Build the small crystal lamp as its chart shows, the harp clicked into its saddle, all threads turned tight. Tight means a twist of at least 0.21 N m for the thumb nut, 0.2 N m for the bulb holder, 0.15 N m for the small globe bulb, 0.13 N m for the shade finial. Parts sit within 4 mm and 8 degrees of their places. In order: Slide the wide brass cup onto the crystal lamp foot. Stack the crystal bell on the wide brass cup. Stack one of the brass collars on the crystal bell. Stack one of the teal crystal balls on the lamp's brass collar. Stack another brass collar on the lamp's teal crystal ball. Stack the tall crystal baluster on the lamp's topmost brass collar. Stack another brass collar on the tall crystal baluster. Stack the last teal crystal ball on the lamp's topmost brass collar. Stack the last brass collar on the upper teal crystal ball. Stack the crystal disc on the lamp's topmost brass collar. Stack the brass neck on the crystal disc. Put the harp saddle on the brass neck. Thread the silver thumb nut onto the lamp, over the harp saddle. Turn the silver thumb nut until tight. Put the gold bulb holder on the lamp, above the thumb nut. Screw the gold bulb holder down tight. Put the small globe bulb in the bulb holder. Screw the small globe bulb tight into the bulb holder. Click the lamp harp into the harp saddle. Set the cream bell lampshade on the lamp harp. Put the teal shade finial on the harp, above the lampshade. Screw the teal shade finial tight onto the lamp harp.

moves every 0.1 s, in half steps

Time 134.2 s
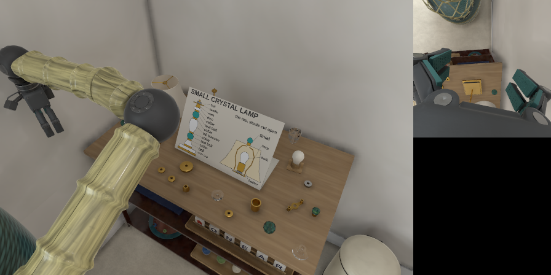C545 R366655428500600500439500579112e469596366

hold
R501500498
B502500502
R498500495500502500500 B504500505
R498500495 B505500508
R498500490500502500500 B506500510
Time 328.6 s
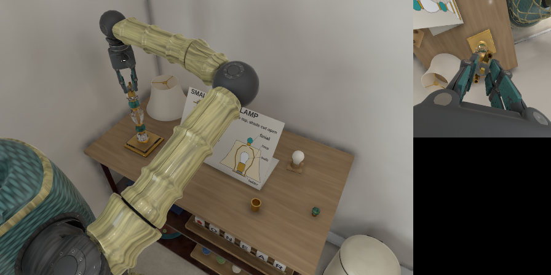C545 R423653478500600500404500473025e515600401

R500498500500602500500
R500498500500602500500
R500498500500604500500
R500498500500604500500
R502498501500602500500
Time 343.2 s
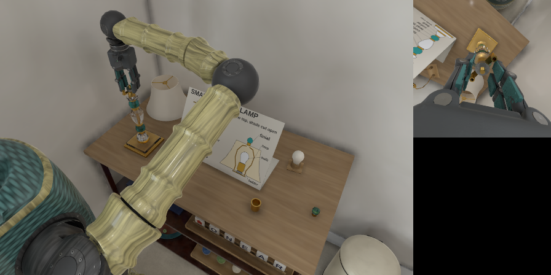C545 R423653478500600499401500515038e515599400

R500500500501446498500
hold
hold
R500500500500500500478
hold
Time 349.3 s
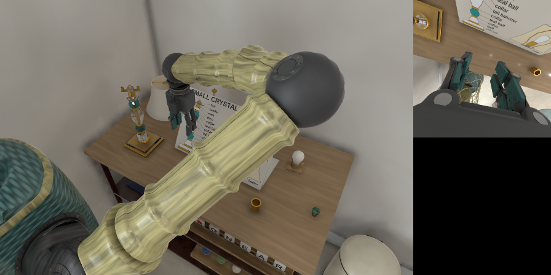C545 R478670435500600500589500454050e537566342

R575552451500448500500
R575554446500448500500e557564436
R575552446498448499500e555564433
R576552449499448497500
R576552449501448498500
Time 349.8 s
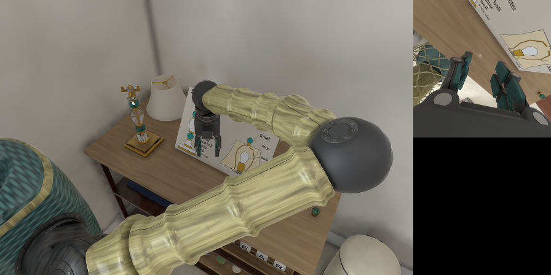C545 R498685421500600500600500502050e553583323

R575554446500446500500
R575552446498444499500
R574552448499442497500
R574552448501442498500
R573552445501440498500
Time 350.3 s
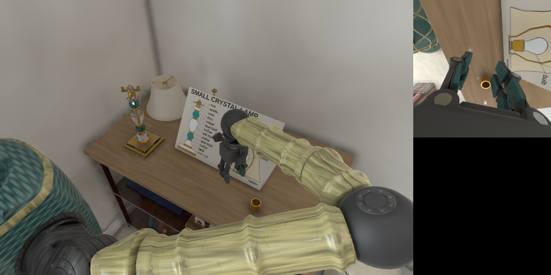C545 R519699406499600500585501553050e561599301

R573552445499440497500
R569548450498444499500
R561542457498450499500e507546437
R545532468501462498500e503538455
R530522478501476498500e501526474
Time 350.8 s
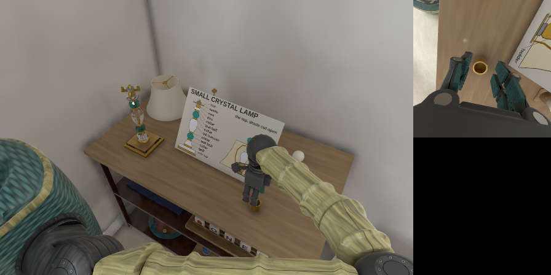C545 R536712393499600500550500587050e563612283

R514510489498488499500
hold
hold
R499498502501500498500
hold
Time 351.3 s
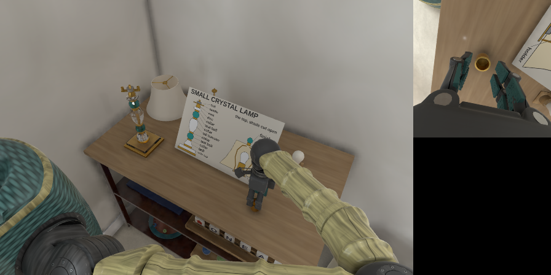C545 R538713391499600500545501589050e563613282

hold
R497520501
R497540501
R497546501
R498538499
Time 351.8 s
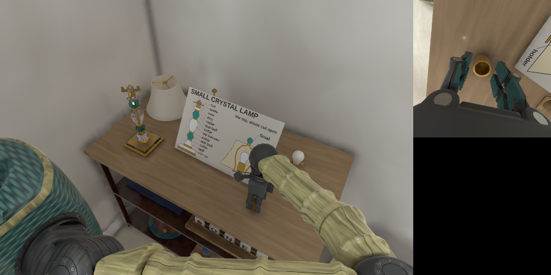C545 R538719392500600500545500589050e564615285

R498522499
R497508501
hold
hold
R500498500500500500476
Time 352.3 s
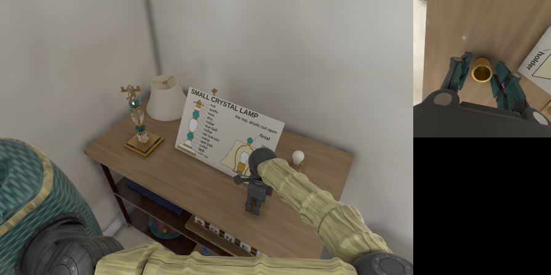C545 R538723392500600500545500589050e564615286

hold
hold
hold
hold
hold
R498476499
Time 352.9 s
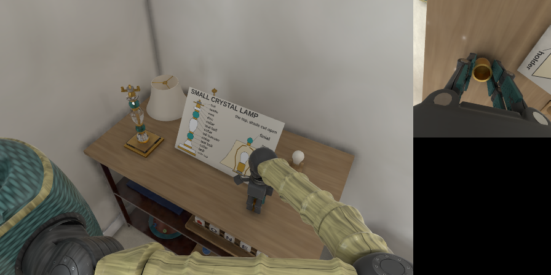C545 R538723392500600500545500589033e564615286

R494452504
R477434516500496500500
R459426532500494500500
R442428546498492499500
R428436553497490501500
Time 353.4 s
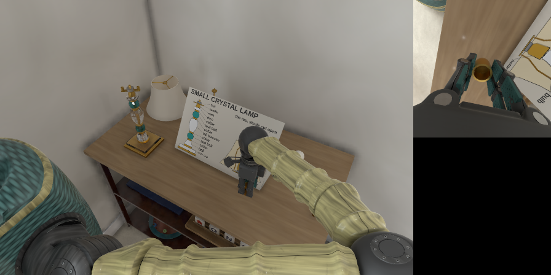C545 R528705399500600499540500592033e563607290

R424440556499490502500
R424438556502490501500e487458573
R423438558502492501500
R423442558
R425442558500498500500
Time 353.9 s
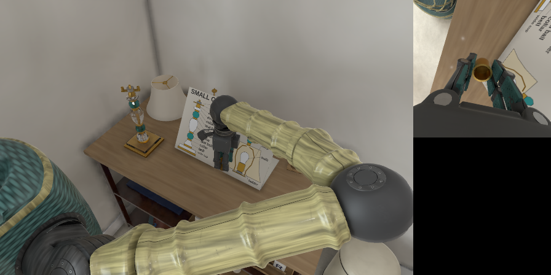C545 R507689415500600500534500594033e558593311

R423442558500498500500
R422444557
R423444558501498503500
R423442558
R424442556500498500500
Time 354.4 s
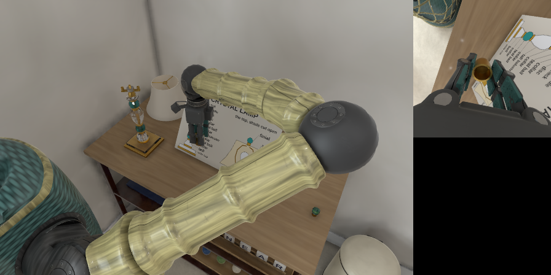C545 R487673431500600499533501594033e549579333

R423444558500498500500
R422444557
R423442558502498501500
R423442558502496501500
R423444558
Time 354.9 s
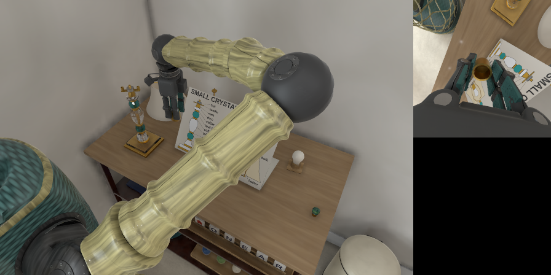C545 R468659445500600499531501595033e535569352

R423444558
R424444556500498500500
R424446556
R421450559
R419460562502498501500
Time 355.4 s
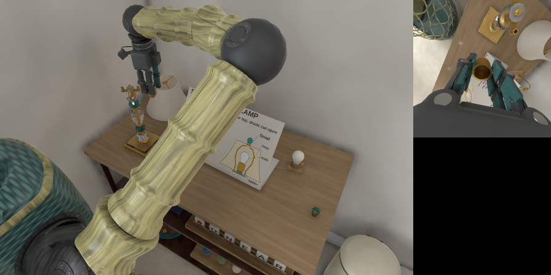C545 R445643463500600499529501596033e519562369

R422476561
R428488557
R445496543
R463500529
R483498514
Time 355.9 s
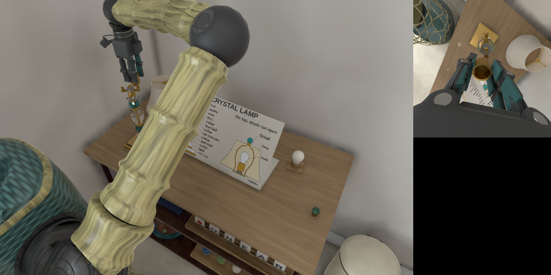C545 R430640476500600499529501596033e504562383

hold
hold
hold
R483500503
R470500508
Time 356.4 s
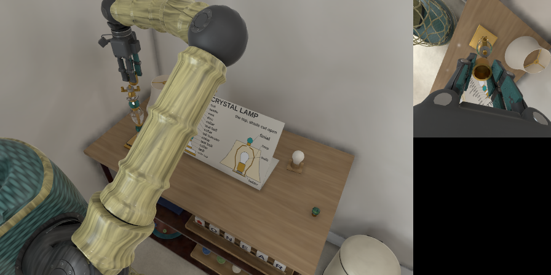C545 R429640476500600500529500596033e503562384

R467502509
R473506507
R485512504
R496516500
R500514500
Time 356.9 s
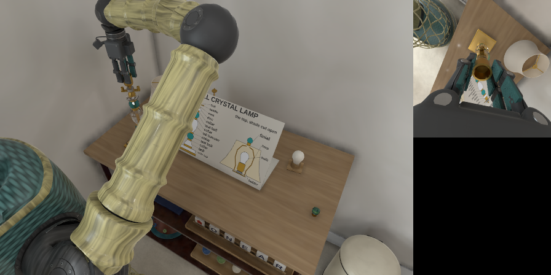C545 R423643478500600500529500596033e499562388

R500510500
R500506500
hold
hold
R500502500500544500500
R500502500500588500500e464458484
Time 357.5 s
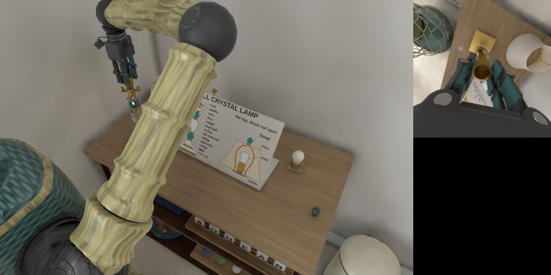C545 R423644478500600500541500591033e498561388

R498502499500604500500
R498502499500604500500
R498502499500604500500e446448480
R498502499500604500500
R498502499498604499500e437452480
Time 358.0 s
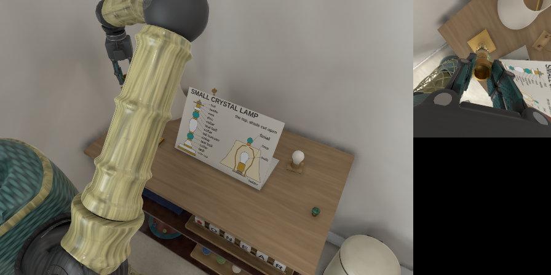C545 R423644478500600500600500506033e485548382

R498502499498604499500
R498502499500604500500e428456480
R498502499500604500500
R498502499500604500500e419462481
R498502499500596500500
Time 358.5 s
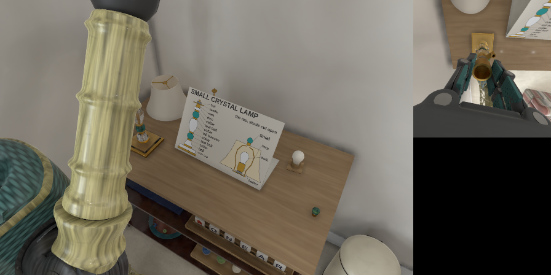C545 R423644478499600500560500420033e466536377

R498502499500560500500
hold
R500502500500502500500
hold
R500500500500500500500
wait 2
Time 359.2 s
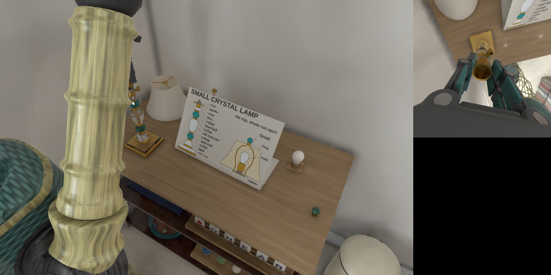C545 R423644478500600500545500411033e460534375

hold
R498500499500498500511
hold
hold
hold
R500500500500498500500
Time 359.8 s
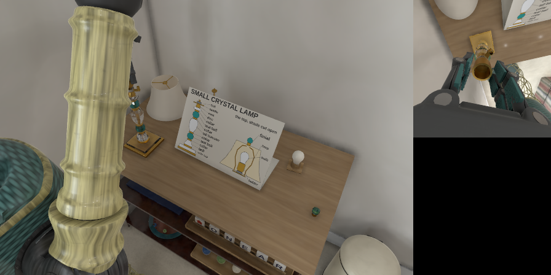C545 R423644478500600500546500411044e460534375

R500500500500468500500e551522512
R500500500501430498500
R504502502500408500500
R500500500500400500500
R496500498500396500500
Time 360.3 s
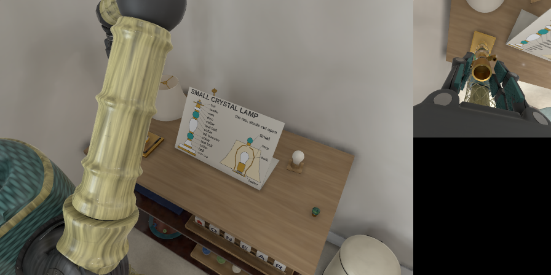C545 R423644478500600500590500456044e477543380

R500500500500396500500
R502500501500396500500
R500500500498398499500e552548521
R498500499498398499500
R497500501500396500500
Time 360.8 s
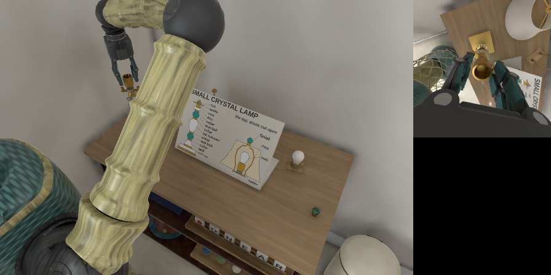C545 R423644478500600499586500551044e494556385

R500502500500396500500e542548519
R500502500500396500500
R498500499500398500500
R500500500500398500500
R500500500500396500500
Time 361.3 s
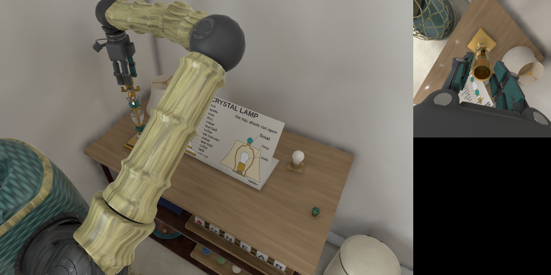C545 R423644478500600500515500599044e504570391

R500500500498396499500e520544518
R500502500498396499500
R498500499500396500500
R500500500500396500500
R500500500500396500500
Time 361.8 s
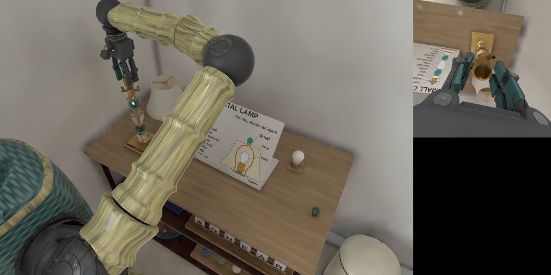C545 R423644478500600500419500559044e510582395

R497500501500396500500
R498500499500398500500
R500502500500398500500
R500502500500396500500
R500500500501424498500
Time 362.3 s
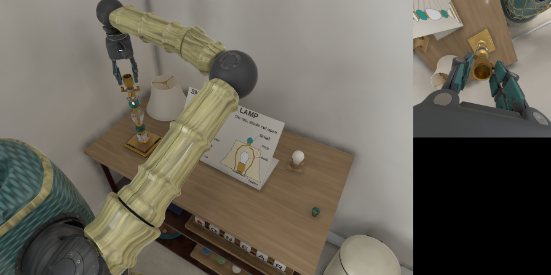C545 R423644478500600500406500465044e513594399

R498500499501466498500
R498498499
R500500500500500500481
hold
R500500500
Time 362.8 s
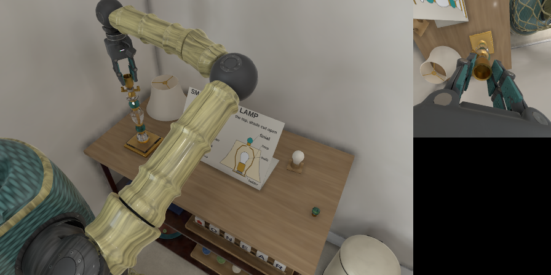C545 R423644478500600500413500451033e513595399

hold
hold
R500500500500528500500
R500500500500570500500
R500500500500596500500
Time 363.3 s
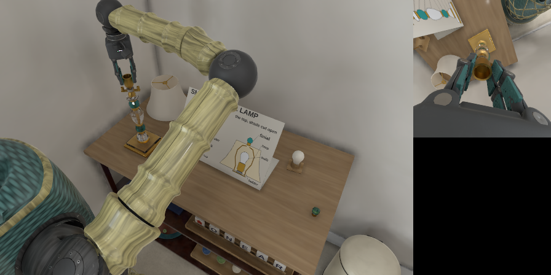C545 R423644478500600500401500483033e513593398

R500500500500604500500
R500500500500604500500
R500500500500604500500
R500500500500604500500
R500500500500604500500e481452483
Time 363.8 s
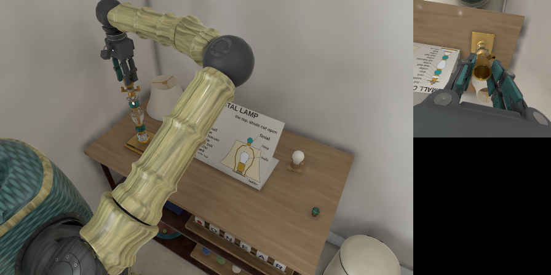C545 R423644478500600500432500573033e510582395

R498500499500604500500
R498502499500604500500
R498502499500604500500
R498502499500604500500
R498502499500604500500e469448482
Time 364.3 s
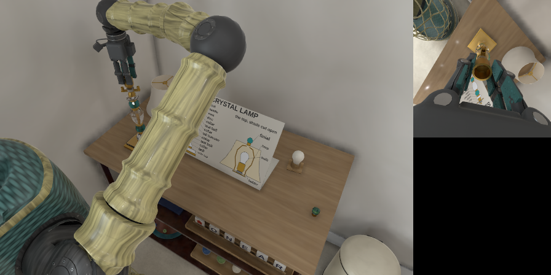C545 R423644478500600500524500597033e504569390

R498502499500604500500
R498502499500604500500
R498502499498602499500
R498502499498604499500e452448480
R498502499500604500500
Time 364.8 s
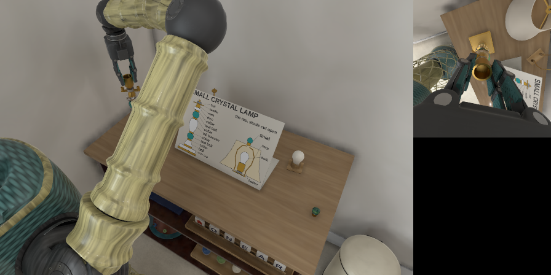C545 R423644478500600500591500542033e493555385

R498502499500604500500
R498502499498604499500
R498502499498604499500e435452479
R498502499500602500500
R498502499501602498500
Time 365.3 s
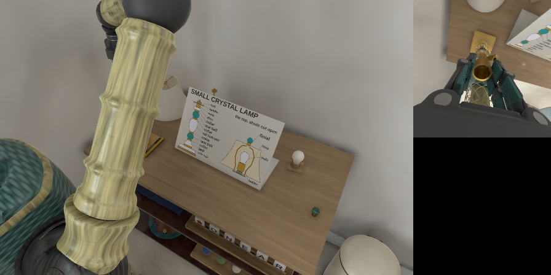C545 R423644478500600500580500439033e477543380

R498502499500604500500e421458482
R498502499500576500500
R498502499499534497500
hold
hold
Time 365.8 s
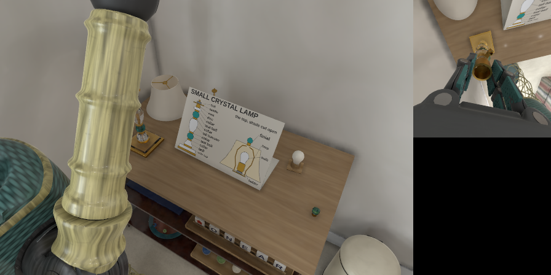C545 R423644478500600500545500411033e465536377

R498502499500498500511
hold
hold
hold
R500498500500490500500
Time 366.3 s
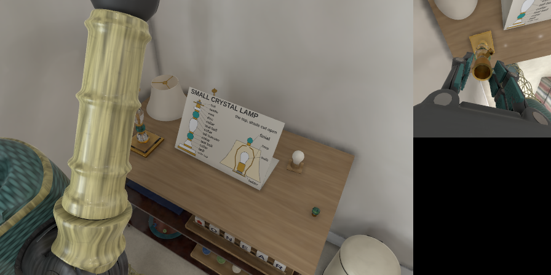C545 R423644478500600500546500411044e466536377

R500500500500452500500
R500500500500414500500
R502500501500398500500e568540520
R502500501500396500500
R498500499500396500500
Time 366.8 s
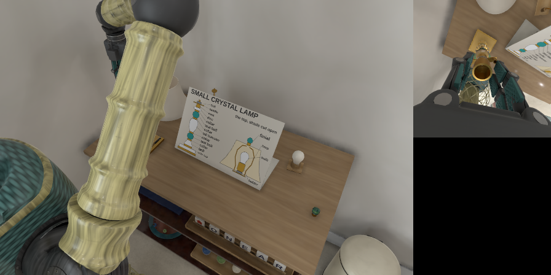C545 R423644478500600500597500474044e481545381

R500500500500396500500
R502500501500396500500e552546521
R499500502500398500500
R496500500500398500500
R500502500500396500500
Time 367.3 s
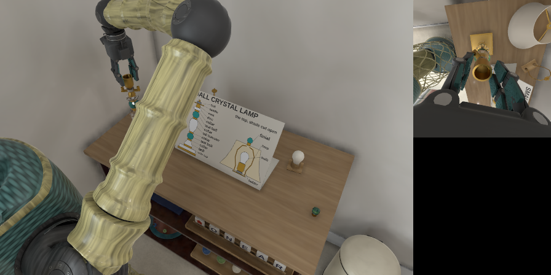C545 R423644478500600500581500559044e496558386

R503502499500396500500
R501500498500396500500
R498500499500396500500e527546519
R497500501500398500500
R500500500500396500500
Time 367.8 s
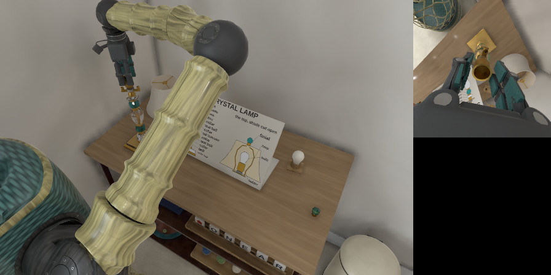C545 R423644478500600500485500599044e505572391

R500500500500396500500
R500500500498396499500
R498500499500396500500
R498502499500396500500
R500500500500396500500
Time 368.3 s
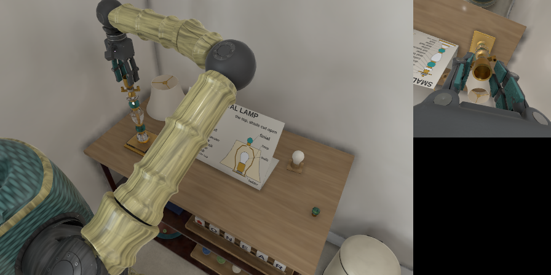C545 R423644478500600499409500542044e511585396

R499500502500396500500
R498500499501398498500
R498500499501396498500
R500500500500406500500
R500502500500444500500
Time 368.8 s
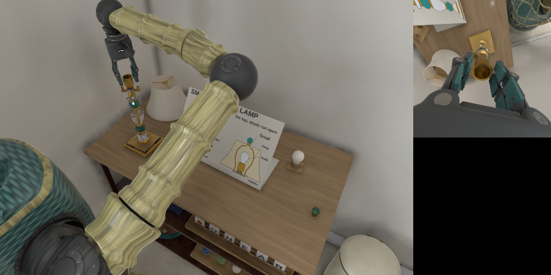C545 R423644478500600500411500454044e513595399

hold
hold
R498500499500500500481
R500500500
hold
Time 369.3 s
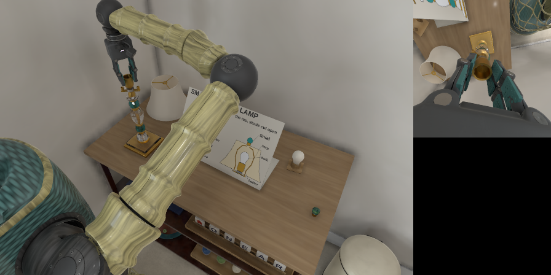C545 R423644478500600500413500451034e513596400

hold
R500500500498512499500
R500500500498550499500
R500500500500586500500
R500500500500600500500
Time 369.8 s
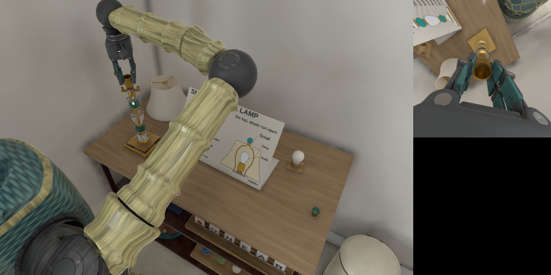C545 R423644478500600499400500493033e513592398

R500500500500604500500
R500500500500604500500
R500500500500604500500
R498500499500604500500
R498500499500604500500e480450482
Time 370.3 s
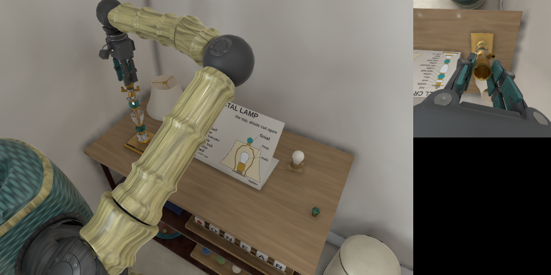C545 R423644478500600499432500574033e509582395

R498500499500604500500
R498500499500604500500
R498500499500602500500
R498500499498604499500
R498500499498604499500
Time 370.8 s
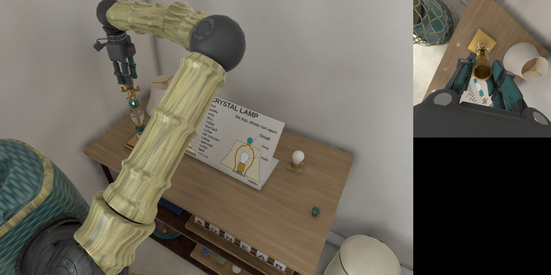C545 R423644478500600500534500594033e503569390

R498500499498604499500
R498500499498604499500e460448482
R497500501500604500500
R497500501500602500500
R497500501500604500500
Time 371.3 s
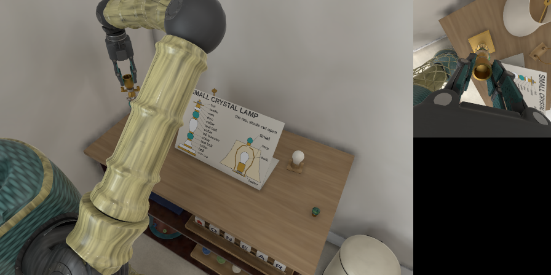C545 R423644478500600500597500524033e493555385

R497500501500604500500e443448481
R497500501500604500500
R497500501500604500500
R497500501500604500500e430456479
R497502501500602500500
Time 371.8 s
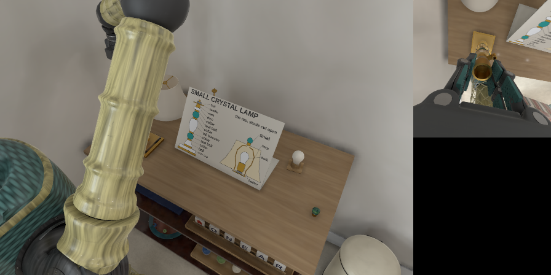C545 R423644478500600500573500431033e476542380

R497502501500592500500
R500500500501556498500
hold
hold
R499500502500500500511
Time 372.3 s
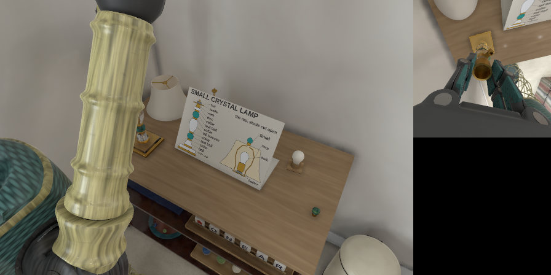C545 R423644478500600500545500411033e467537377

hold
hold
hold
R499500497
R499500497500472500500e515506505
R500500500500430500500
